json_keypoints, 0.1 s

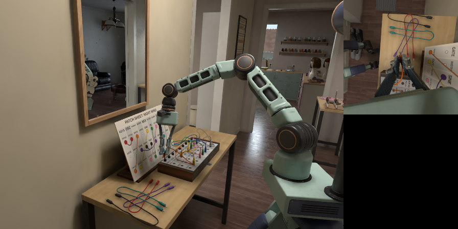R 539 -144 979, 3 34 -94, 100 -6 1, 11. Base. Camera 430 883 1450, 8 -96 -28, -100 -9 3
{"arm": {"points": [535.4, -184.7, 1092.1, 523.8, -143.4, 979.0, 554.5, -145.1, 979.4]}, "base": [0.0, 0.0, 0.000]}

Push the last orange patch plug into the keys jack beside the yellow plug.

{"arm": {"points": [531.4, -184.8, 1103.3, 517.2, -155.6, 987.1, 542.2, -153.4, 987.3]}, "base": [0.1, 0.1, 0.000]}
